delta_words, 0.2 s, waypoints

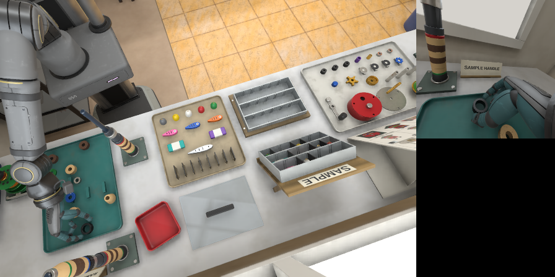R -389 637 -20, 47 87 -18, -36 0 -93, 22, tips 12 15 104, 13 64 105, 6 36 62. Base. Camera 1419, -5 93 35, 100 6 0

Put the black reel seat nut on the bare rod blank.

R right 1 down 5 tipaway 0 close 7t500505500i500495500m500500499
